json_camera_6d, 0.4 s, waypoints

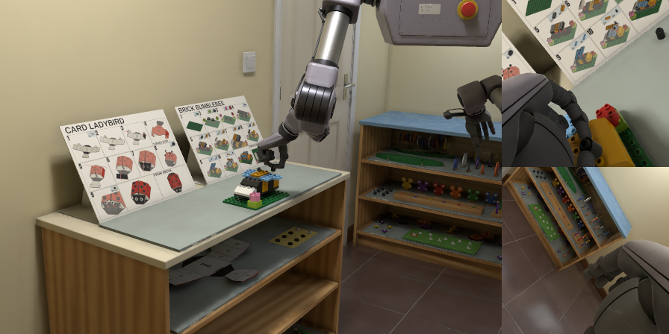R 756 -72 1855, 30 92 24, 33 -33 88, 96, tips 15 -12 123, 26 105 124, 5 106 125, -16 106 122, -40 102 103. L 68 6 1799, -5 96 29, 81 21 -55, 3, tips 15 -33 108, 22 -58 109, 5 -45 63, -12 -43 56, -28 -40 51. Base. Camera 1361, 1 -97 -25
{"right": {"position": [0.756, -0.072, 1.855], "rotation": [-0.894, 0.189, 0.406, 0.330, -0.335, 0.883], "gripper": 0.096, "thumb": [0.015, -0.012, 0.123], "index": [0.026, 0.105, 0.124], "middle": [0.005, 0.106, 0.125], "ring": [-0.016, 0.106, 0.122], "little": [-0.040, 0.102, 0.103]}, "left": {"position": [0.068, 0.006, 1.799], "rotation": [0.582, -0.206, 0.787, 0.812, 0.206, -0.546], "gripper": 0.003, "thumb": [0.015, -0.033, 0.108], "index": [0.022, -0.058, 0.109], "middle": [0.005, -0.045, 0.063], "ring": [-0.012, -0.043, 0.056], "little": [-0.028, -0.040, 0.051]}, "base": [0.000, 0.000, 0.000]}

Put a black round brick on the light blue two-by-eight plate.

{"right": {"position": [0.756, -0.072, 1.856], "rotation": [-0.894, 0.188, 0.406, 0.330, -0.336, 0.882], "gripper": 0.096, "thumb": [0.015, -0.012, 0.123], "index": [0.026, 0.105, 0.124], "middle": [0.005, 0.106, 0.125], "ring": [-0.016, 0.106, 0.122], "little": [-0.040, 0.102, 0.103]}, "left": {"position": [0.070, 0.010, 1.796], "rotation": [0.593, -0.205, 0.778, 0.803, 0.208, -0.558], "gripper": 0.000, "thumb": [0.017, -0.040, 0.106], "index": [0.022, -0.052, 0.106], "middle": [0.005, -0.045, 0.063], "ring": [-0.012, -0.043, 0.056], "little": [-0.027, -0.040, 0.051]}, "base": [0.000, 0.000, 0.000]}
